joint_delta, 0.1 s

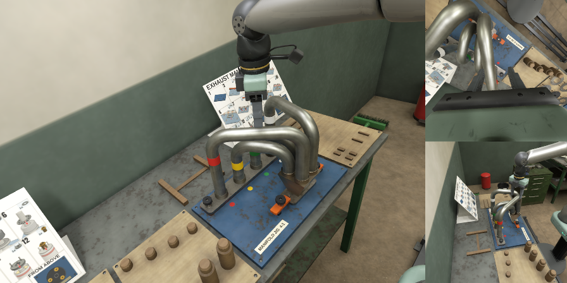R joints 21 13 20 90 -4 78 -41, 515 -40 331, 0 0 -100, -64 77 0, 53. Torso joints 535. Base. Camera 138 376 675, 67 -47 -58, -66 -73 -16

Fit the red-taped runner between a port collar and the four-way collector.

R516439495531521529478500 B500500500
